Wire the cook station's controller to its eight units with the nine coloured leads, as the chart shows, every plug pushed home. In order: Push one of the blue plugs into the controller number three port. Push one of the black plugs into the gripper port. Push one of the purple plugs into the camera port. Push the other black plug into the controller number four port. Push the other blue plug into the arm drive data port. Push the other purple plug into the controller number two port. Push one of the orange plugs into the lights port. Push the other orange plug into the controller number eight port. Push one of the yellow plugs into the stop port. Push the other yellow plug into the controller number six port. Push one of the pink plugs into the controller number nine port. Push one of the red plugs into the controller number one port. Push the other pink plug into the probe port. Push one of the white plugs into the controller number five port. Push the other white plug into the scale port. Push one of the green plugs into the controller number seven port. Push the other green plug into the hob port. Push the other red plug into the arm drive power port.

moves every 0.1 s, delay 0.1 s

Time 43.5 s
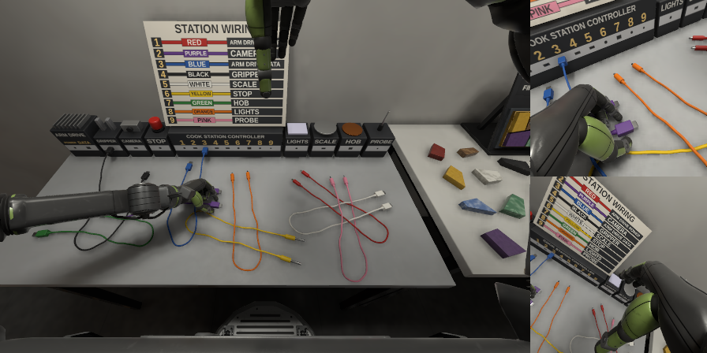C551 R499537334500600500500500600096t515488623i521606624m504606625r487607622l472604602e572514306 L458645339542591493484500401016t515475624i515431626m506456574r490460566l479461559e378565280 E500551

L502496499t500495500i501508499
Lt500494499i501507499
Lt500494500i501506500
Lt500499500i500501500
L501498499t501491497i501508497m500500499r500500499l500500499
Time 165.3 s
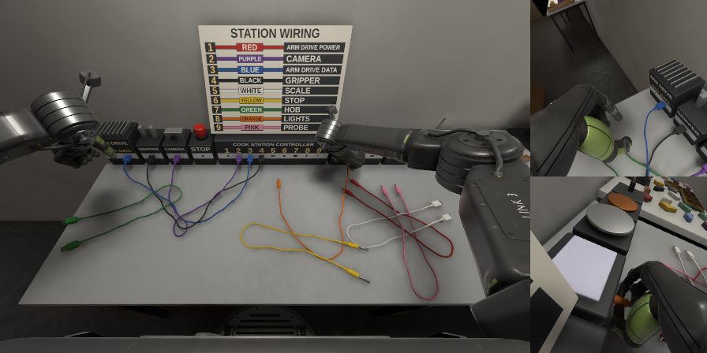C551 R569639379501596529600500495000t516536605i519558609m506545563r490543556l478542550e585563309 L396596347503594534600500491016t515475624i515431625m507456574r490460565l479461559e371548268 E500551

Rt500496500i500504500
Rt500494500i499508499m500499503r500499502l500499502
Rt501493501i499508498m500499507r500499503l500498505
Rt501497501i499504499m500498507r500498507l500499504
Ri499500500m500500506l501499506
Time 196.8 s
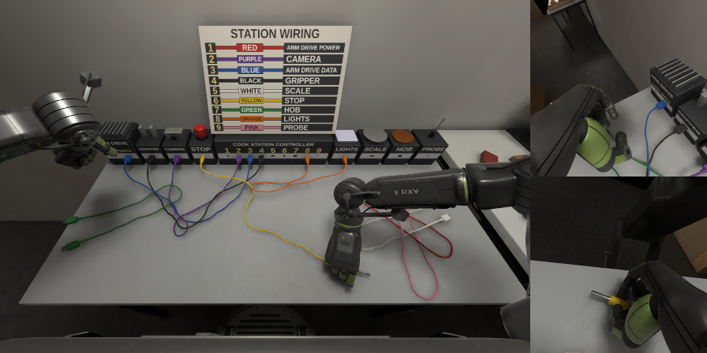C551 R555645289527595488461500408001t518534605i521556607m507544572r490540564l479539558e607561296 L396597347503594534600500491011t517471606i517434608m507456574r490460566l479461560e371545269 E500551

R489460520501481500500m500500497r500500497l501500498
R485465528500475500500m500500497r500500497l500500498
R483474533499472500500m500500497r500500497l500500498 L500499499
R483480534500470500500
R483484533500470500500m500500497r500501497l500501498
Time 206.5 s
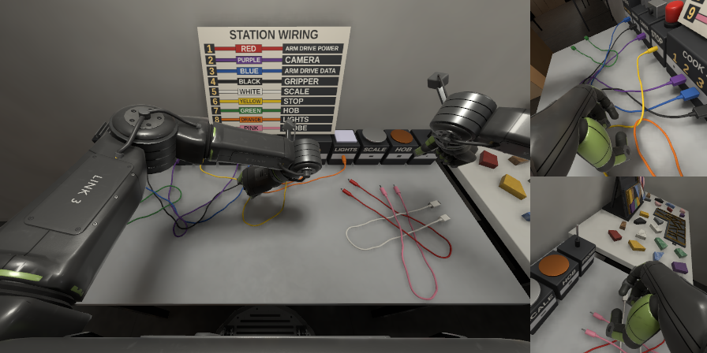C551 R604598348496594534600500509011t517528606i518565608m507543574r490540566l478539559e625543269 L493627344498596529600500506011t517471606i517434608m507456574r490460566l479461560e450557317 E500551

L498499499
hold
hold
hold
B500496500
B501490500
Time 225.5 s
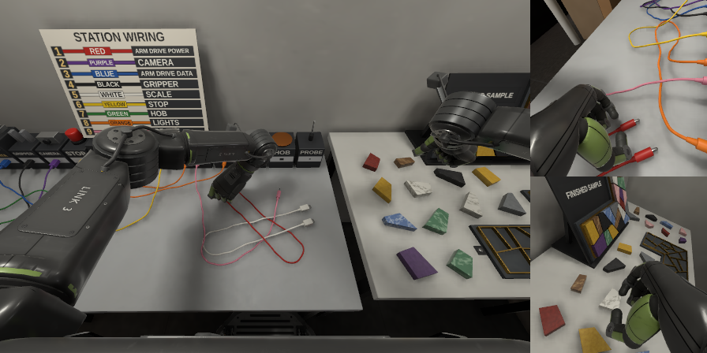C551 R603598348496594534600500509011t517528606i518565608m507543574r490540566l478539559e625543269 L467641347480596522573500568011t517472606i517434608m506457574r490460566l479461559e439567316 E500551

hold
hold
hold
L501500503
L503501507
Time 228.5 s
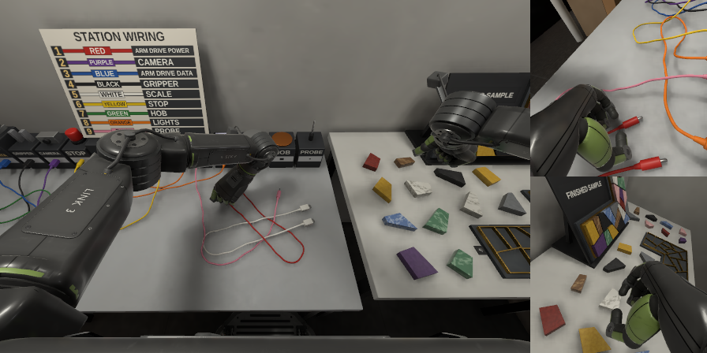C551 R603597348496594534600500509011t517528606i518565608m507543574r490540566l478539559e626543269 L468642346480595522572499570011t517471606i517434608m506457574r490460566l479461559e439568316 E500551

hold
L496502500
L492505501
L489508502
L490509503
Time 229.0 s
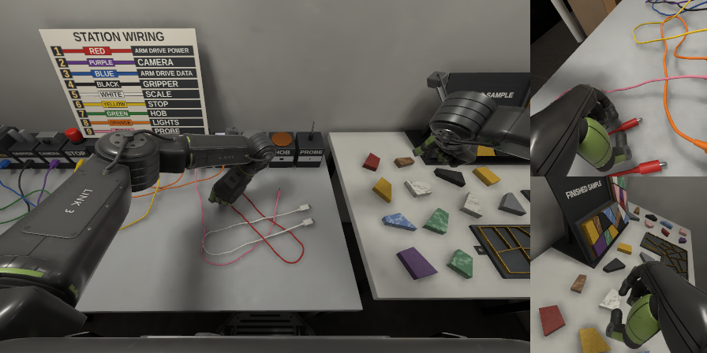C551 R603597348496594534600500509011t517528606i518565608m507543574r490540566l478539559e625543269 L466643346480596521571500570011t517472606i517434608m506457574r490460566l479461559e438568315 E500551

L493511501
L496512500
L498509499
L500505499
hold
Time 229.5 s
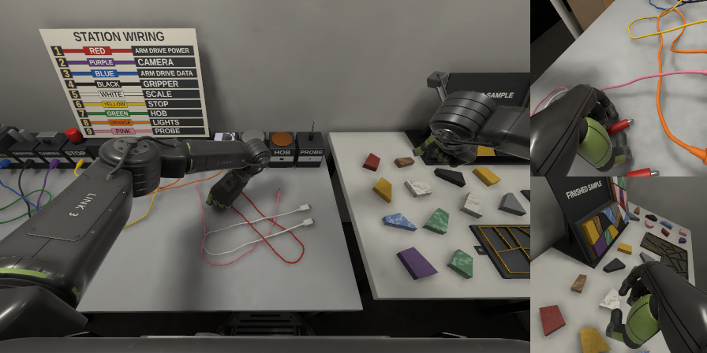C551 R603597348496594534600500509011t517528606i518565608m507543574r490540566l478539559e625543269 L463649347480596521571500570011t517471606i517434608m506457574r490460566l479461559e438571314 E500551

L499500499
hold
hold
L499500499
Li500501500
L499500499
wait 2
L499499499t500495500i501505500
L500498499
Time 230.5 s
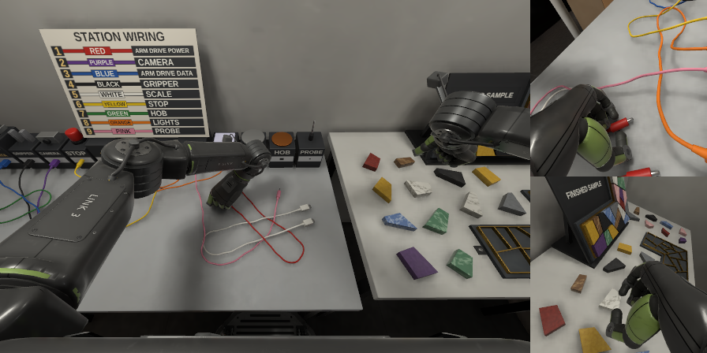C551 R603597348496594534600500509011t517528606i518565608m507543574r490540566l478539559e625543269 L463650347480596521571500570011t518471606i517435608m506457574r490460566l479461559e439572315 E500551

Li501505500
L499498499i500505500
Lt500499500i500505500
L499498499i499500500
L499496499t501496497i501505497m500500499r500500499l500500499
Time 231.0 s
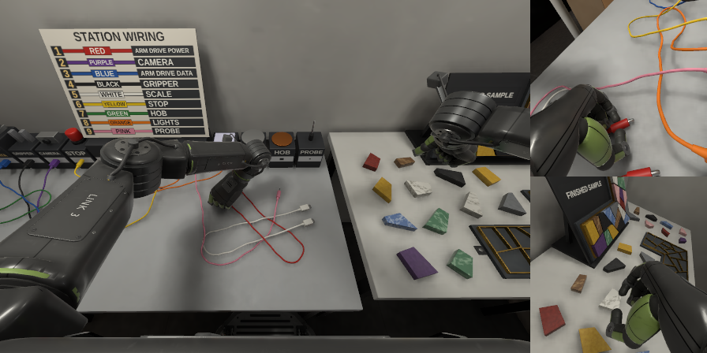C551 R603597348496594534600500509011t517528606i518565608m507543574r490540566l478539559e625543269 L463649347480596521571500570003t517467607i518442608m506457574r490460566l479461559e439572314 E500551

L499492498t501490494i502510493m500500497r500500497l500500497
L498482497500499500500t502486491i503515490
L496471494500498500500i503513492m500500497r500500497l501500497
L490465484500494500500t501485493i503515492m500500497r500500497e481471503
L482464472500491500500m500500497l501499498e474458502
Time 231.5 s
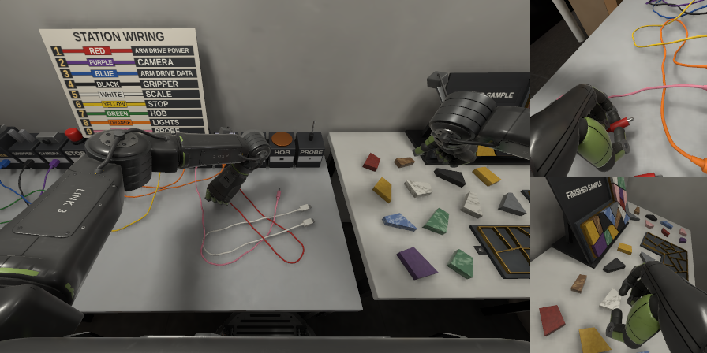C551 R603597348496594534600500509011t517528606i518565608m507543574r490540566l478539559e625543269 L462640345479596521570500572000t518465605i519443607m506457571r490460562l479460556e435568315 E500551

L477466465500489500500m500500497r500500497l500500498e468462498
L475468462499487500500i503515491m500500497l500500498e464472493
L475469462499487500500i503515490m500500497r500499497l500500498
L475470462499487500500
L475475460499486500500t502485491m500500497r500499498l500499499
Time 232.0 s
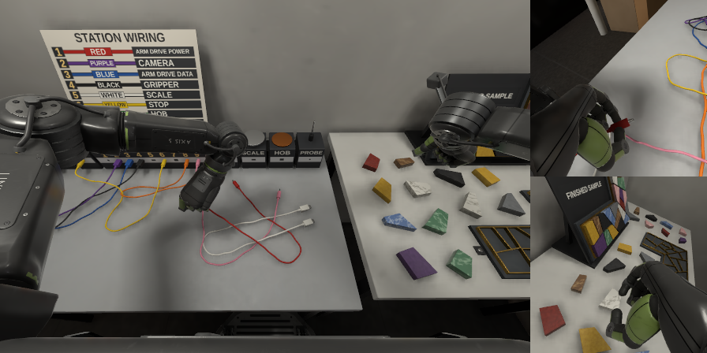C551 R603598348496594534600500509011t517528606i518565608m507543574r490540566l478539559e626543269 L450623327475595517553499585000t518465606i519443608m507457566r490459558l479460553e417550313 E500551

L476480458499485500500
L478491453499484500500
L481501451499482500500t502485492m500498499r500499499l500499499
L482509451499482500500
L484515453499483500500
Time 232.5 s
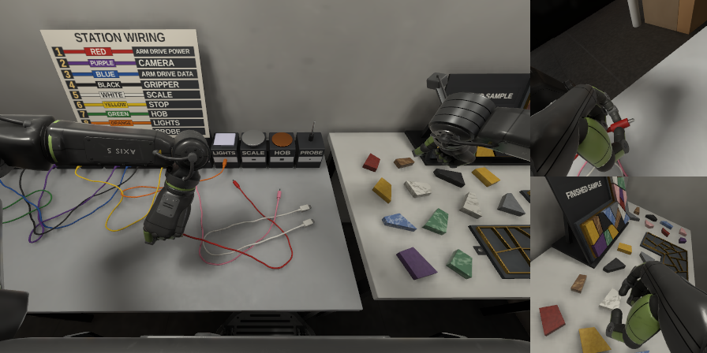C551 R603598348496594534600500509011t517528606i518565608m507543574r490540566l478539559e626543269 L438618303472596509527499596000t518464606i519443608m507455563r490458557l478459551e397547302 E500551

L486528461499486500500r499499499
L489540471499489500500e487519488
L492547477499492500500
L494546482500494500500
L496539489500496499500
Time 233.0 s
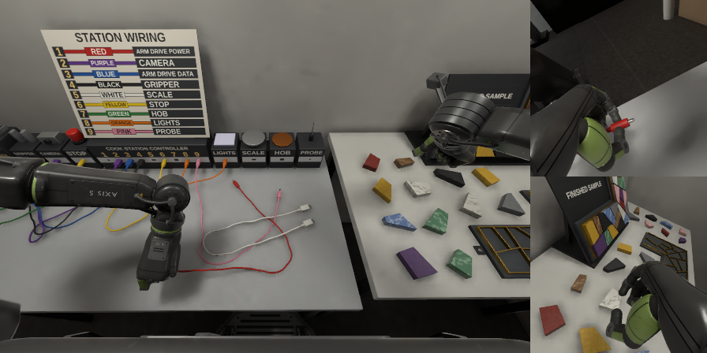C551 R604598348496594534600500509011t517528606i518565608m507543574r490540566l478539559e626543269 L432637286470595502506500600000t518465606i519443608m507455563r490457556l478458551e388556294 E500551

L498529495
L499518498
L499511499
L500505499
hold
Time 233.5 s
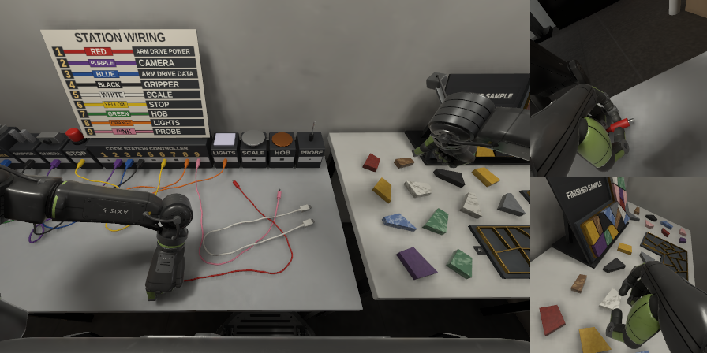C551 R603598348496594534600500509011t517528606i518565608m507543574r490540566l478539559e626543269 L432649284471596501503500600001t518465606i519443608m507455563r490457556l478458551e389564294 E500551

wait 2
Lt501492496i501508495
Lt500500499i500501500
Lt500502500i500498500
Lt500504502i500496500
Lt500506499i499492499m500501503r500501502l500501501
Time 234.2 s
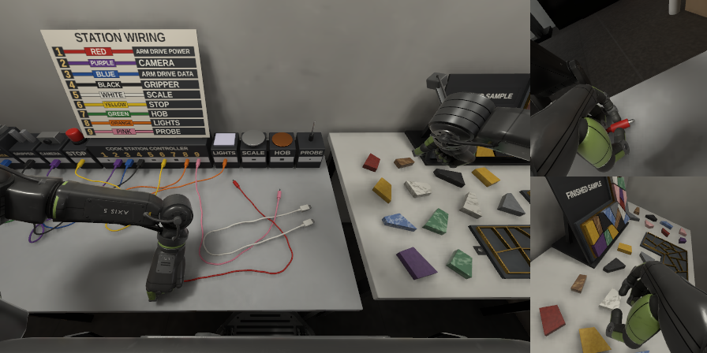C551 R603598348496594534600500509011t517528606i518565608m507543574r490540566l478539559e626543269 L432649284471596501503500600003t518466606i519442608m507455563r490457556l478458551e389565294 E500551

Lt500507500i499492500m500501506r501503503l501503503
Lt500503500i499496500r500502506l500501504
Lt500500501m500500506r500501504l500501503
Lm500500505r500500503l500499504
Lm500501505r500500502l501501504
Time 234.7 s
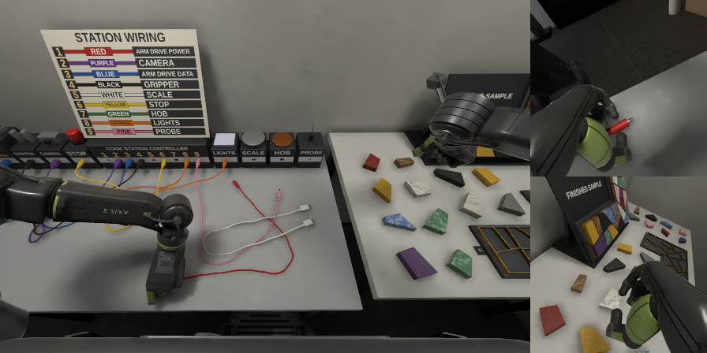C551 R603598348496594534600500509011t517528606i518565608m507543574r490540566l478539559e626543269 L432649284471596501503500600013t518472607i518434608m507456569r490460561l478460555e389564294 E500551

L499498499r500500502l501501504
L499495499r500500502
L500488499r500500502
L500480499r500500502
L500480499
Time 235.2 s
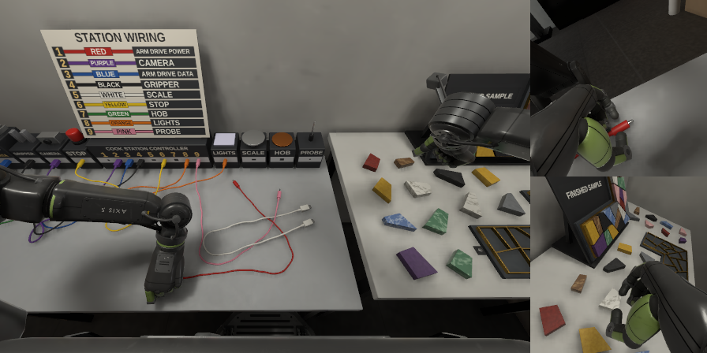C551 R603598348496594534600500509011t517528606i518565608m507543574r490540566l478539559e626543269 L432647284471596501504500600011t518472607i518434608m506457574r490460564l479461559e388563294 E500551

L499489499
hold
hold
hold
L505490508500503500500
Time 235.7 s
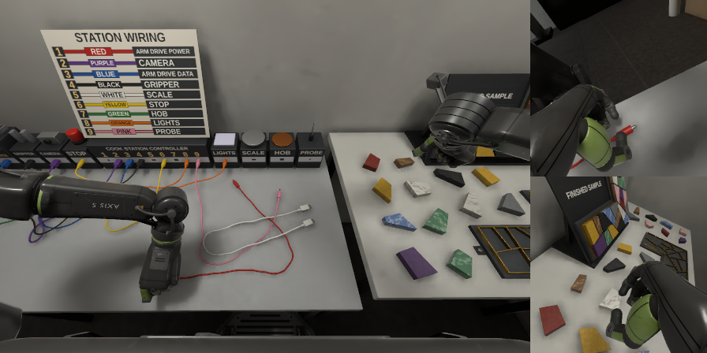C551 R603598348496594534600500509011t517528606i518565608m507543574r490540566l478539559e626543269 L432642284471596501503500600011t518472607i518434608m506457574r490460566l479461560e387561293 E500551

L511480517500506500500e514489515
L517472525500509500500e519484520
L519468529500511500500e523484521
L521467531500512500500e525482521
L521469533501512500500
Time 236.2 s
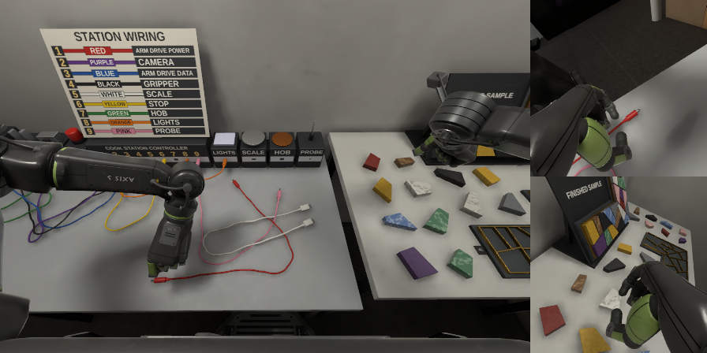C551 R603597348497594533600500509011t517528606i518565608m507543574r490540566l478539559e626543269 L439629296472596505518500598011t518472607i518434608m506457574r490460566l479461560e394554300 E500551

L522475536501513500500
L524484538500514500500e537486521
L526492541500515500500e543486521
L526498542501515500500e545485518
L526501542501515500500e546489515
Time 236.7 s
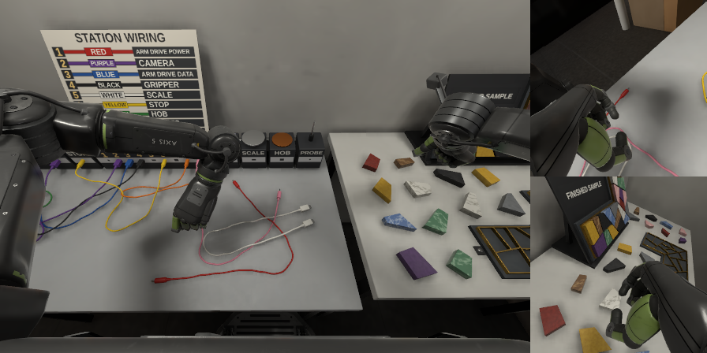C551 R603598348496594534600500509011t517528606i518565608m507543574r490540566l478539559e626543269 L453620317474596512542500591011t518472607i518434608m506457574r490460566l479461560e412546311 E500551

L526503541501515500500e544497512
L524510540501515500500
L522519538501515500500
L521525536501514500500
L521528535501513500500
